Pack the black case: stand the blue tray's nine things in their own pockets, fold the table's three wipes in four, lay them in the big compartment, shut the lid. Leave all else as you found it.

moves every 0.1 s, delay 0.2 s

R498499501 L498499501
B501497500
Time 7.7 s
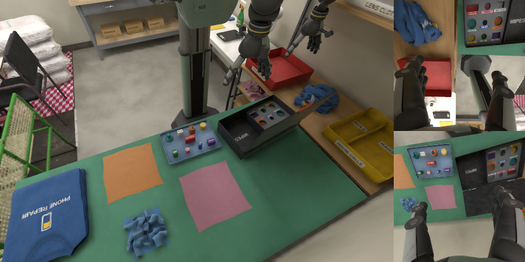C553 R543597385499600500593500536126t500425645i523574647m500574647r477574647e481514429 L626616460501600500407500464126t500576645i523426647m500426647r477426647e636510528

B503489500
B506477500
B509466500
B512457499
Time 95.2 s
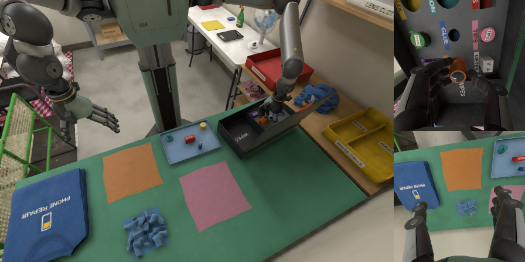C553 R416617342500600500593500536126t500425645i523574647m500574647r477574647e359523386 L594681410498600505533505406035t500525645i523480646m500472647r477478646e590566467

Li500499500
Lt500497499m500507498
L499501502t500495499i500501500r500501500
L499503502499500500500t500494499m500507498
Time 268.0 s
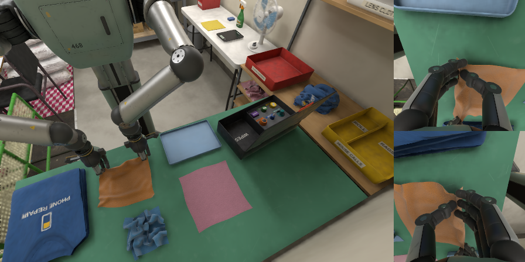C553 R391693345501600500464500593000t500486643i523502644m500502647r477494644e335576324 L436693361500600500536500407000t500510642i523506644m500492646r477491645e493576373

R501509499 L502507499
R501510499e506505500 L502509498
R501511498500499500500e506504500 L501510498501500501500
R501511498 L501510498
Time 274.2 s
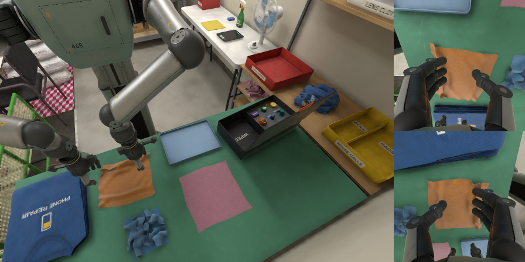C553 R393678329499600502465498594050t500466645i523533647m500533647r477533647e331567324 L439678344500600502535502406049t500534645i523467647m500467647r477467647e494565372

R500525502499503500500 L501524498499503500500
R499525502499503500500 L501524498499503500500
R499525502 L501524499500503500500
R500523501500501500500e507513501 L501522500
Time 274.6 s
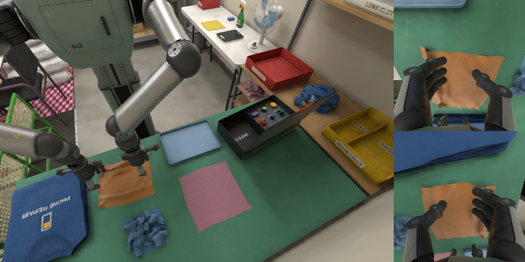C553 R393691329499600502471498596050t500466645i523533647m500533647r477533647e333576324 L440690342500600501529501404049t500534645i523467647m500467647r477467647e491573371

R500519501e507511501 L500518500
R501514501e505509501 L500514501
R500509501e503507501 L500510502
R500504501e502502500 L500504501
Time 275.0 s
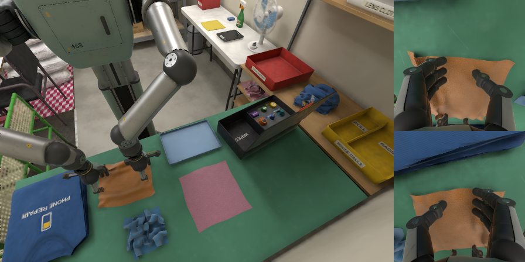C553 R392699329499600503472497596050t500466645i523533647m500533647r477533647e335580324 L440698342500600502528502404049t500534645i523467647m500467647r477467647e488578371

hold
hold
L501499501
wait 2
R500500501 L500500501
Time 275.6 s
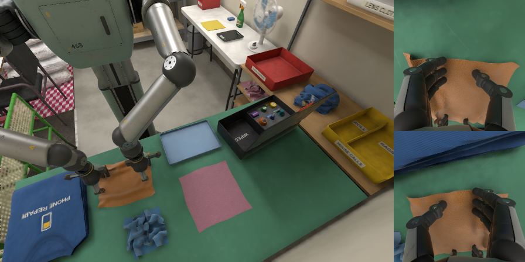C553 R392701329499600502472498596050t500466645i523533647m500533647r477533647e336582325 L440700342500600502528502404049t500534645i523467647m500467647r477467647e488580371

R500501501 L500501501
R500502502 L500502501
L500502501
Rt500499500 L500502502
R500502501
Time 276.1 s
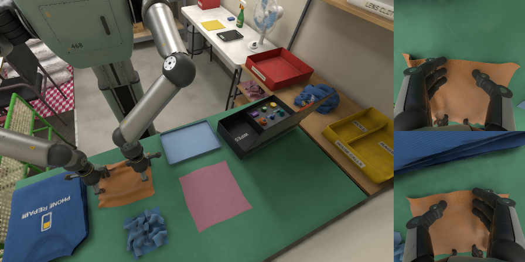C553 R392701329499600502472498596050t500466645i523533647m500533647r477533647e336582325 L440701342500600502528502404049t500534645i523467647m500467647r477467647e487581371

hold
Li500499500m500499500
Lr500499500
R500501501
Ri500499499m500500499
hold
Rt500499501
Lt500501500m500499500
Ri500501501m500500501
Rt500503500i500498500m500497500r500497500 Lt500497500i500503500m500503500r500503500
Rt500505500i500496500m500496500r500495500 Lt500495500i500505500m500505500r500505500
Ri500495500m500495500
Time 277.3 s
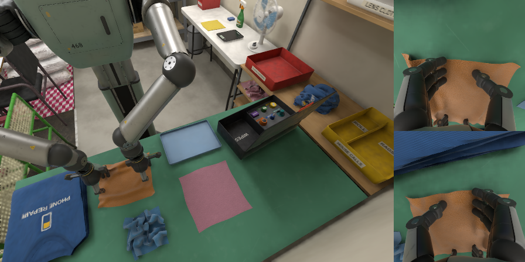C553 R392701329499600501472498596050t500466645i523533646m500533646r477533647e336582325 L440701342500600501528501404050t500534645i523467647m500467646r477467647e488581371

Rt500505500i500496500m500496500r500495500 Li500505500m500505500r500505500
Rt500505500i500496500m500496500r500495500 Lt500495500i500505500m500505500r500505500
Rt500505500i500496500m500495500r500495500 Lt500495500i500505500m500505500r500505500
R500502502t500505500i500496500r500495500 Lt500495500i500505500m500505500r500505500
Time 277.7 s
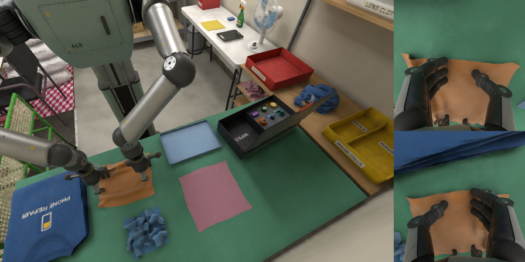C553 R392701329499600502472498596043t500468645i523529646m500529646r477530647e336582325 L440701342500600501528501404045t500533645i523470647m500471646r477470647e488581371

Rt500506500i500496500m500496500r500495500 Lt500495500i500506500m500505500r500505500
R500501502i500496500m500496500r500495500 Lt500494500m500505500r500505500
Ri500496500m500496500r500494499 L501501501i500506500m500505500r500506500
Rt500506499i500496500m500496500r500494499 L501502501t500494500i500506500m500505500
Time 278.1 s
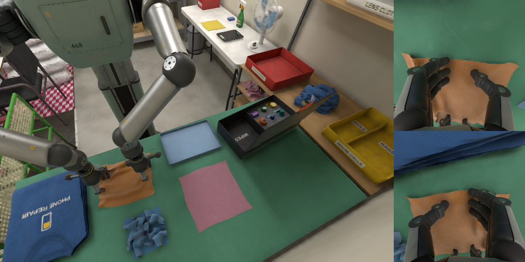C553 R393701329499600502472498596036t500470645i523524646m500524646r477526647e336582325 L440701342500600501528501404038t500531645i523474647m500476647r477474647e488581371

Rt500506499i500496500m500496500 Lt500494500i500506500m500505500r500506500
Rt500506499i500496500m500496500r500496500 Lt500494500i500506500m500505500r500506500
R500502503i500496500m500495500r500496500 L500502502t500493499i500507499m500505500r500506499
Rt500506499i500496500m500496500 Lt500493499i500502499m500505500r500506499
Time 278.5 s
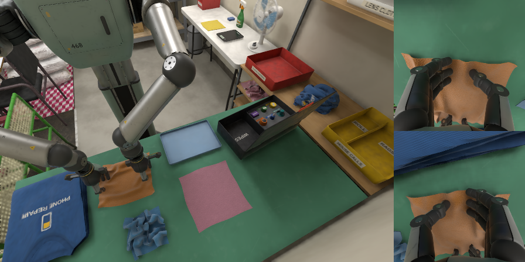C553 R393701328499600502472498596030t500473645i523520646m500520646r477520646e336582325 L440701342500600501528501404030t500528646i523477647m500481647r477478647e488581371

Rt500505500i500496500m500495500r500496500 L501501501t500493499m500505500r500506500
Rt500505500i500495500m500495500r500496500 L501501501t500494499m500505500r500505500
Rt500505500m500495500r500496500 Lt500494500m500506500r500505500
R499501502t500506500i500495500m500495500r500495500 L501502501t500495500r500506500
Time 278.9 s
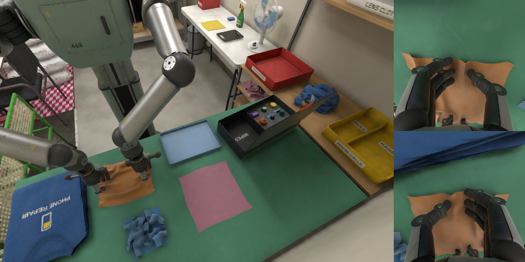C553 R393701329499600502472498596023t500475645i523518647m500516647r477517646e336582325 L440701342500600501528501404020t500523645i523479647m500485647r477485646e487581371

Rt500506499i500495500m500495500r500495500 Lt500495500m500501499r500505500
Rt500507499i500495500m500495500r500495500 L501502500t500495500r500505500
R500502501t500507499i500494500m500495500r500495500 Lt500495500r500506500
Ri500494500m500495500r500494500 Lt500495500r500501500
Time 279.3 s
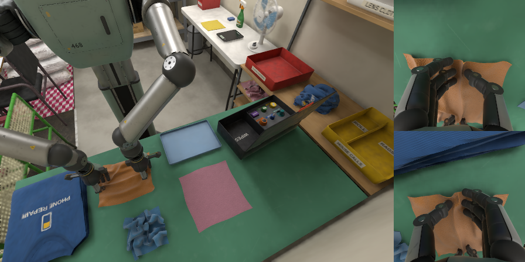C553 R393701329499600502472498596015t500478646i523513647m500511647r477513647e336582325 L440701342500600502528502404013t500517645i523480647m500487647r477490647e488581371

Rt500506500i500494500m500495500r500494500 Lt500494500
Rt500505500i500496500m500494500r500494500 Lt500494500
Rt500505500i500499499m500494500r500493499 Lt500494500
R500501498t500506500r500497499 Lt500494499
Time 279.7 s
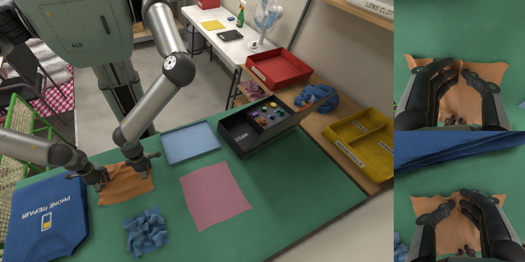C553 R392701330499600503472497596005t500484645i523510647m500506647r477509647e336582325 L440701342499600502528502404008t500512645i523480647m500487646r477491647e488581371

Rt500507499m500498499 Lt500493499r500502499
Rt500505499 Lt500493499
Rt500506497i500497499m500494497r500496498
R500501501t500510495i500494498m500491496r500493497 Lt500497499i500502500m500502500r500503499
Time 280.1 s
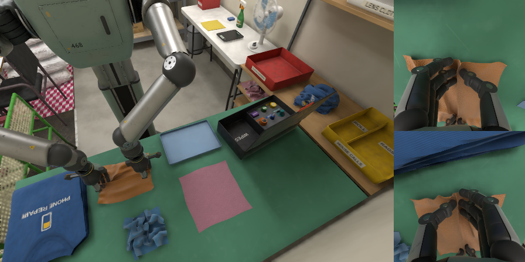C553 R392701329499600502472497596001t500486646i523508647m500505648r477506647e336582325 L440701342499600502528502404003t500508645i523480647m500487646r477490647e488581371

Rt500513494i500493498m500489496r500491497 Lt500493496i500505499m500505499r500506498
R500501501r500493498 L500501502500500500500t500489494i500507498m500507498r500508497
Li500506498m500508497
R500502501i500498499 L501502502
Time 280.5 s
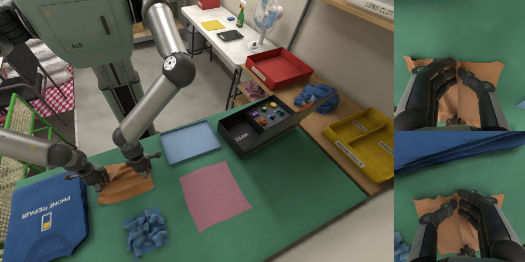C553 R393701329499600502472498596000t500488645i523505645m500506647r477502646e336582325 L440701342500600501528501404001t500505645i523481647m500486647r477491647e488581371

hold
R500501501
hold
L501502502
hold
R500502501
hold
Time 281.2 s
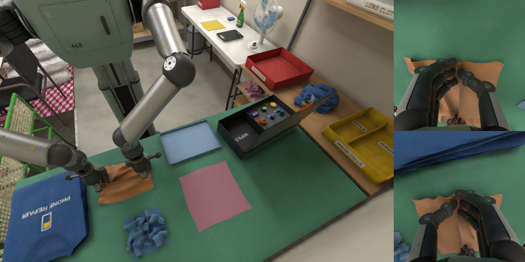C553 R393701329499600502472498596000t500488645i523501644m500506647r477501646e336582325 L440701342499600501528501404000t500504644i523487645m500487646r477494646e488581371

hold
R500501501
hold
hold
R500502501
hold
R500501501
hold
hold
hold
R500502501
hold
hold
R500501501
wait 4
R500496501499501499500 L500498502499500500500
R500491502498501499500 L500492502
R500484501 L501485502499499500500
R501479500499500500500 L501480501
R502477500499499500500 L501478500m500508498
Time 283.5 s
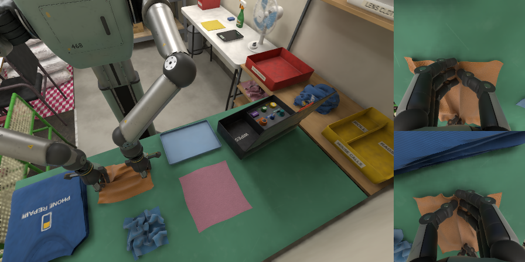C553 R393699329500600501472499596000t500488645i523501644m500506648r477500646e334581325 L440700342499600501528501404000t500504644i523487645m500486646r477495645e488580371

R501478500 L501479500500499499500
R501478499500499500500 L501479500
R501478499500499500500m500488495 L501479500500499500500
R502477498500499500500 L502479499500498500500
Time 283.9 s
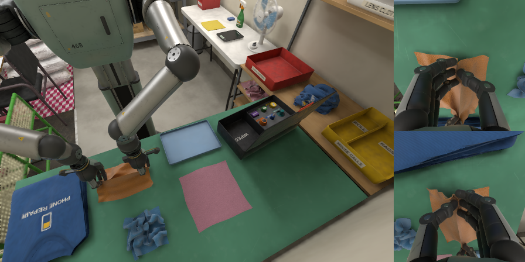C553 R393690329500600500471501596000t500488645i523501644m500506648r477500645e332576324 L440691341500600500529500404000t500504644i523487645m500486647r477495645e491574371

R503478498500499501500 L502479499
R504479496500498501500 L503479498500499500500i500501500
R505481493500498500500e504485498 L504480497500498500500
R505481492500498500500e504486499 L505481494500498500500e503486500
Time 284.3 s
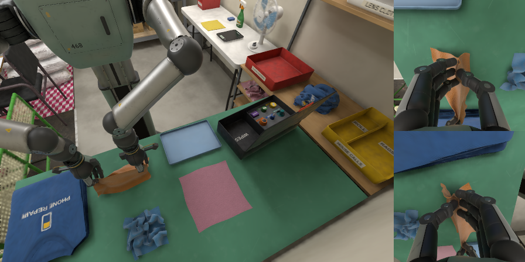C553 R394680327500600500470500595000t500488645i523501644m500506648r477500645e331570324 L440681341500600500531500405000t500503644i523487645m500486647r477495645e493569372

R506482491500498500500 L505482493500498500500t500491495
R506486488 L506485490500498500500r500504499
R507490486500499500500 L507490489
R508493483 L508493485500499500500
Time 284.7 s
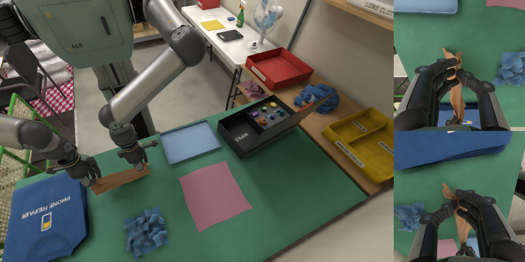C553 R396672323500600500467501594000t500488645i523501644m500506648r477500645e332565323 L442673338500600499534499406000t500503644i523487645m500486647r477495645e495562372

R508497482500499500500 L508497484
R508498483 L508498485500499500500t500491495
R507498485500499500500 L507498486
R505499489 L506499490
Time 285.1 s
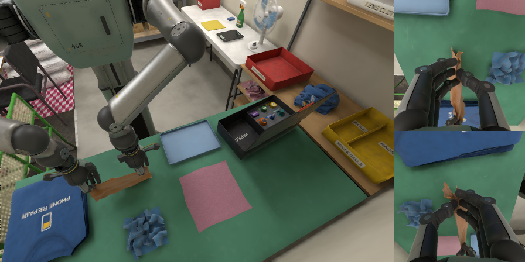C553 R400670316500600500465500594000t500488645i523501644m500506648r477500645e335563323 L445670332500600500535500406000t500503644i523487645m500486647r477496646e494561372

R504499493 L504499494
L502499498
L501499500
hold
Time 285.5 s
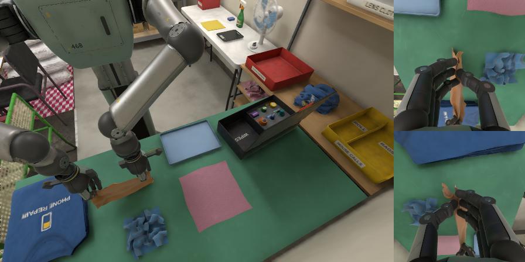C553 R403669310500600500464500593000t500488645i523501644m500506648r477500645e338563322 L448670326500600500536500407000t500503644i523487645m500486647r477496646e493561372

R500499501
hold
hold
hold
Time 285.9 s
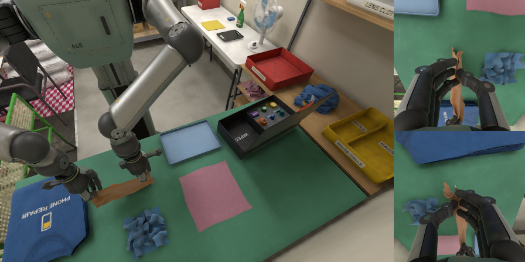C553 R403669310500600500464500593000t500488645i523501644m500506648r477500645e338563322 L448670326500600500536500407000t500503644i523487645m500485647r477496646e493561372

R499501505499500500500 L499501505499499500500
R497503510498500500500 L497503510498499500500
R496504515497500499500 L495505514497500499500
R496506518496500499500 L494506517496500498500
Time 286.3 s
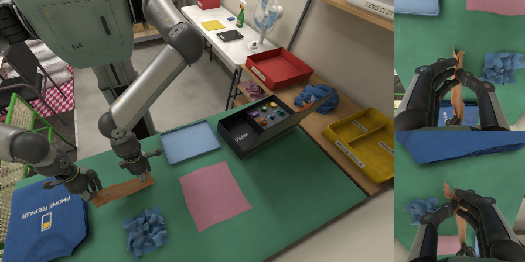C553 R402670311501600499464501593000t500488645i523501644m500506648r477500645e337563322 L448670327500600499537499407000t500503644i523487645m500485647r477496646e494561372

R495508519495500499500 L493507518496500498500
R495508518495500499500e497505501 L494508517496500499500
R495509517496500499500e498505501 L495509516496500499500
R496510517496499499500e496505500 L495510516495500499500
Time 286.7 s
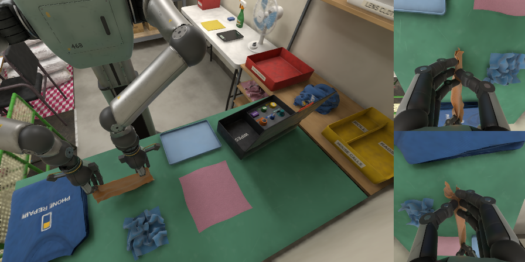C553 R400673318502600493464507593000t500488645i523501644m500506648r477500645e334566323 L445673334503600494536493407000t500502643i523487645m500485647r477497645e495563373

R495511517495500498500 L495511517495500498500
R495511516495500498500 L495510516495500498500
R495511516496500498500 L495510516495500499500e495507499
R495511516496500498500 L495511516496500499500
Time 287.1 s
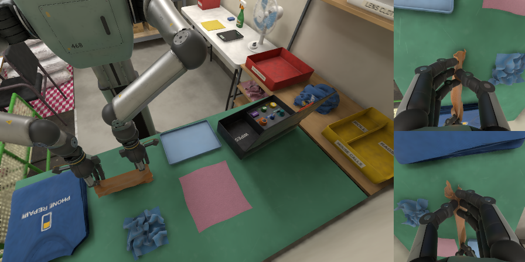C553 R398678325505599486464514592000t500488645i523501644m500506648r477499645e332569323 L442678340505599487536486408000t500502643i523487645m500485647r477498645e495567373

R494512516495500499500 L495512516496500498500
R495512515495500499500 L496511515495500498500
R495513515495500498500 L496512515495500498500
R495513515494500498500 L496512515495500498500
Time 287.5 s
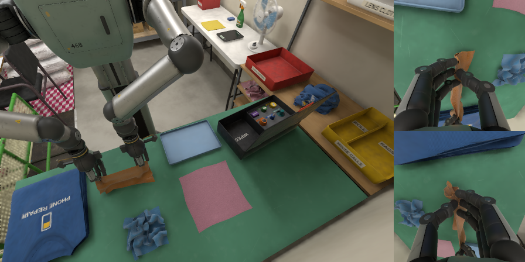C553 R396683330507598481465521591000t500488645i523501644m500506648r477499645e331572324 L440683345507598481536480409000t500502643i523487645m500485647r477498645e493569372

R495513515494500498500 L495512515494500498500
R496513514495500498500 L496512514494500499500
R496513515495500498500 L496513515495500499500
R496513515495500499500 L496513515496500498500
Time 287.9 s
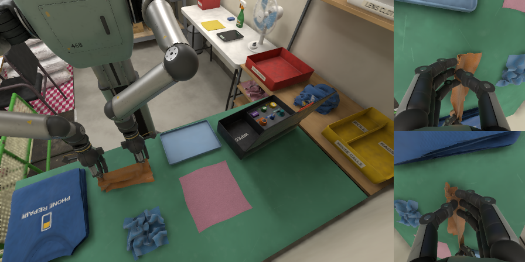C553 R393689337511595472466530589000t500488645i523501644m500506648r477499645e330580325 L437689352511595472535470411000t500502643i523487645m500485647r477498645e488576371

R496512514496500499500e497517505 L496511513496500498500
R496510511497500499500e490518507 L497509511497500499500
R497507509498500499500e491514506 L497507510498500500500
R498504507 L498505507e501509502
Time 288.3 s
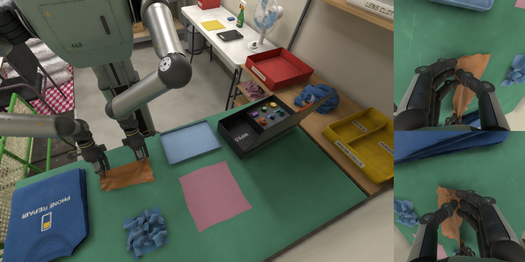C553 R391694342512593467466536587000t500488645i523501644m500506648r477499645e330586327 L436694356513594467534465413000t500502643i523487645m500485647r477498645e484581370

R499502503499500500500 L500502504499500500500e503506502
Le502502501
R501499501
hold
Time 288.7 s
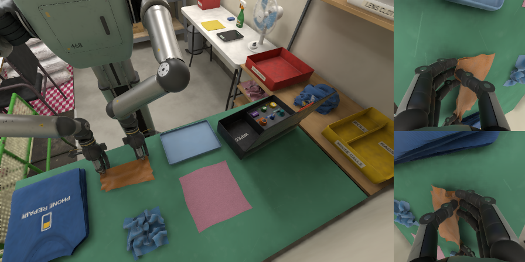C553 R390697344513593465466538586000t500488645i523501644m500506648r477499645e328590328 L435696359513593465534463414000t500502643i523487645m500485647r477498645e483585371

hold
hold
R500499503t500510495i500502500m500491496r500500499 L500499502t500494497i500499500m500507497r500499500
R499498504t500500498i500511502m500502498r500511501 L500499504t500507500i500494501m500500498r500490501
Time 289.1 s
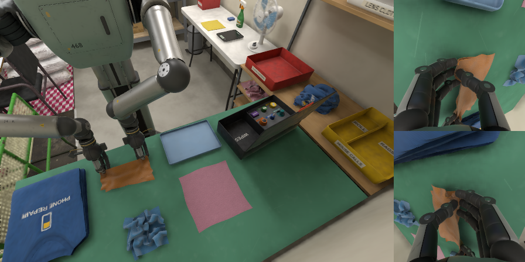C553 R390697344513593465466538586000t500488645i523501644m500506648r477499645e328590328 L435696359513593465534463414000t500502643i523487645m500485647r477498645e483585371

R499498504t500488500i500517502m500515499r500518501 L499498505t500520502i500489502m500492499r500481502
R499498504t500484500i500521502m500514498r500521501 L499498504t500525502i500488502m500489500
Rt500484501i500517501m500516500r500516501 Lt500522501r500483501
Rt500490500m500511500r500513501 L500499502t500513500m500494500r500490500
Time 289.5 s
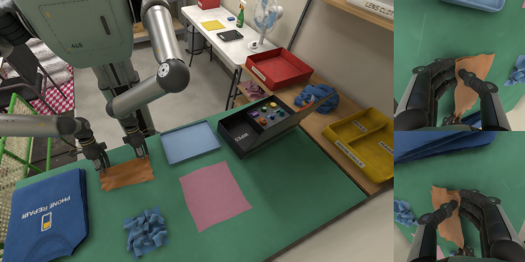C553 R390696346513593465466538586016t500482645i523515646m500515647r477513646e328590328 L434696360513593465534463414017t500515645i523479646m500480646r477484646e483585371

Lt500506500
Rt500498500
hold
R500497503501500500500t500497500i500503500m500503500r500503500 L500498503501500500500t500503500i500496500m500497500r500497500
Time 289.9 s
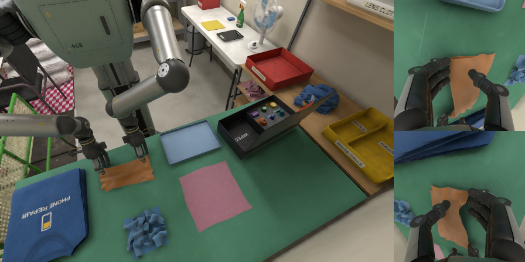C553 R390696346513593465466538586035t500473645i523526646m500525647r477525647e328590328 L434696361513593465534463414035t500527645i523475647m500474646r477474647e483585371

R500494505503500501500t500494500i500506500m500506500r500506500 L499494505503500501500t500507500i500493500m500493500r500494500
R499489506506500502500t500491500i500509500m500509500r500510500 L498490506505500501500t500510500i500490500m500490500r500490500
R499485506508500502500t500489500i500511500m500511500r500511500 L499487507507500502500t500512500i500489500m500489500r500489500
R499482502508500503500t500487500i500512500m500512500r500512500 L501483504509500503500t500512500i500488500m500488500r500488500
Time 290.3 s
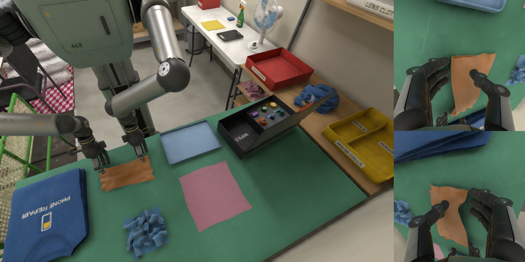C553 R389694347512594469466533588045t500468645i523531647m500531647r477531647e327589328 L434694362512594469534467412046t500532645i523469647m500469647r477469647e484584371

R500480495508500503500 L504481498509500503500t500509500
R502478489508500503500 L506480493508500502500t500506500
R502478486508500503500 L506478490508500503500
R502478486508500503500 L506478490508500503500
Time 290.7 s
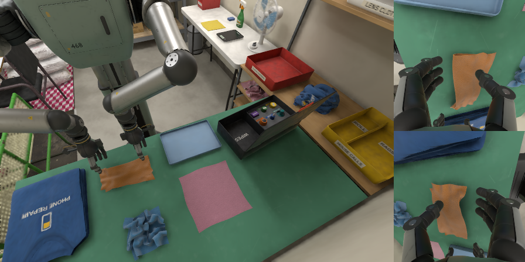C553 R389687346508598480465522591066t500457645i523541647m500541647r477541647e327583327 L434687362508598480536478409066t500542645i523458647m500458647r477459647e489579371

R503478486508500503500 L507478490508500503500
R503478487508500503500 L507479490508500503500
R502480488508500503500 L506481491507500502500
R501484490506500502500 L505484493506500502500
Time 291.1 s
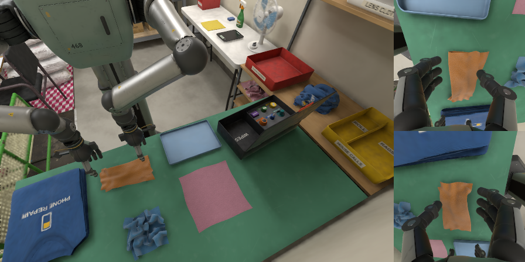C553 R390678340504600492464509593069t500456645i523542647m500542647r477542647e325574325 L437678357503600492536491407069t500544645i523457647m500457647r477457647e496571373

R501488493504500501500 L503488495504500502500
R500493497502500501500 L502493498503500501500
R500497499
Re504497499
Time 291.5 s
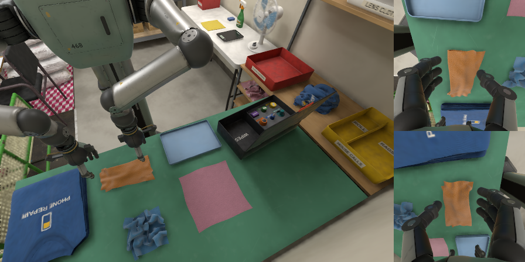C553 R390671336501600500464500593070t500455645i523542647m500542647r477542647e324569325 L439672354500600499536499407069t500544645i523457647m500457647r477457647e500566375

R501499501
hold
hold
hold
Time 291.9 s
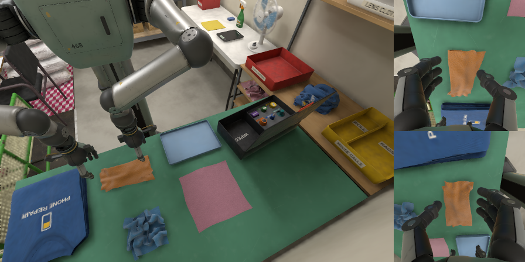C553 R390671335500600500464500593070t500455645i523542647m500542647r477542647e325568325 L439671354500600500536500407069t500544645i523457647m500457647r477457647e500566375

hold
R500500501
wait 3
L501505497t500497500i500503500m500504500r500503500
L501512492t500493500i500507500m500507500r500507500
L501519488501500500500t500490500i500510500m500510500r500510500e493509497
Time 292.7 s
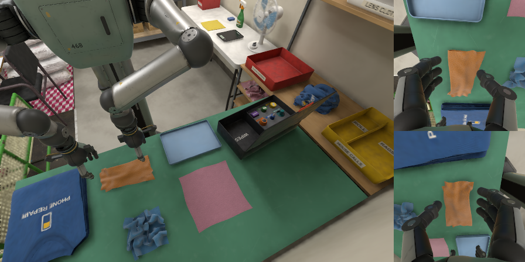C553 R390671335500600500464500593070t500455645i523542647m500542647r477542647e325568325 L439671354500600500536500407069t500544645i523457647m500457647r477457647e500566375

L502523485502500501500t500488500i500512500m500511500r500511500e490512496
L502526484t500497500i500502500m500502500r500502500
R500500502 L501526485501500501500i500501500m500501500r500501500
L502525486501500501500t500498500i500502500m500502500r500502500
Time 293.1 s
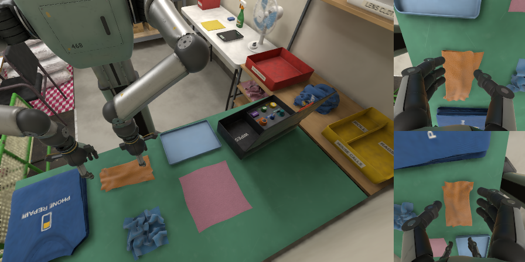C553 R390671335500600500464500593070t500455645i523542647m500542647r477542647e325568325 L440679349500600502536502407053t500536645i523466647m500466647r477466647e497570374

L502525488i500502500m500501500r500501500
L501525493500500500500t500492498i500504499m500503499r500503499
L501523497t500498500i500503500m500502500r500502500
L500517499t500497500i500502500
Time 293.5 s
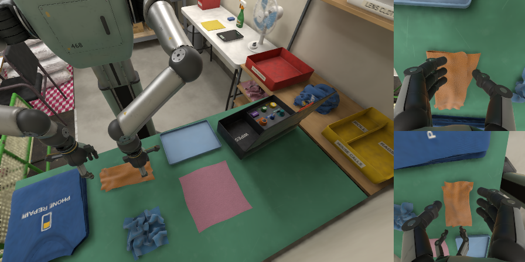C553 R390672336500600500464500593070t500455645i523542647m500542647r477542647e325568325 L440691342499600504536505407048t500534645i523468647m500468647r477468647e492577373

L501512501t500494499i500504500m500504500r500504500
L501505501t500500501i500501500m500499500r500500501
Lt500501500m500501500r500501500
Li500499500
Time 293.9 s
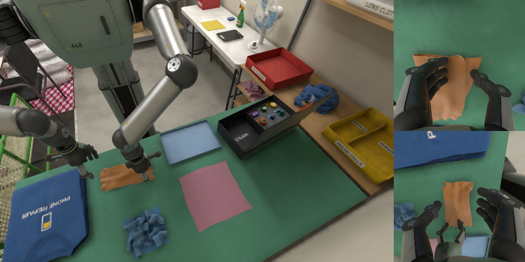C553 R390672336500600500464500593070t500455645i523542647m500542647r477542647e325568325 L441699341499600505536505407042t500530645i523471647m500470646r477470647e489583373

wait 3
L500500501
hold
L500501502
hold
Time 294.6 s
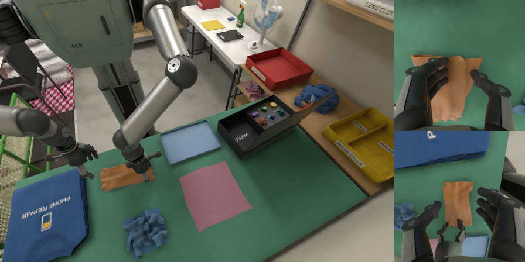C553 R390672336500600500464500593070t500455645i523542647m500542647r477542647e325568325 L441700341499600504536504407042t500531645i523472647m500471646r477471647e489583373

hold
L501501501
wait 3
Lt500500501
hold
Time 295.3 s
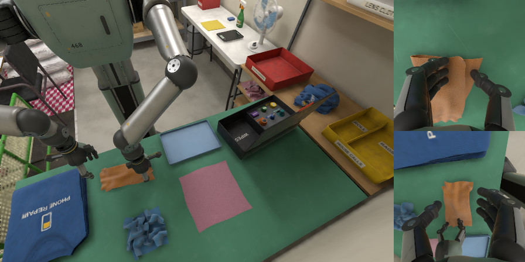C553 R390672336500600500464500593070t500455645i523542647m500542647r477542647e325568325 L441700341499600504536504407042t500530645i523471647m500471646r477471647e489584373

hold
Li500503501m500503501r500503501
Li500506499
hold
Li500507499m500503501r500503501
Li500505499m500503501r500504501
Li500505499m500503501
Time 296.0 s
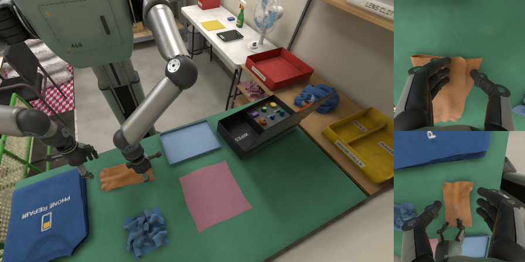C553 R390672336500600500464500593070t500455645i523542647m500542647r477542647e325568325 L441700341499600504536504407039t500530645i523477646m500474647r477474648e489584373

Li500505499m500503501r500505500
Li500505499m500504500r500506499
Li500504500m500504500r500506499
Li500504500m500505500r500506499
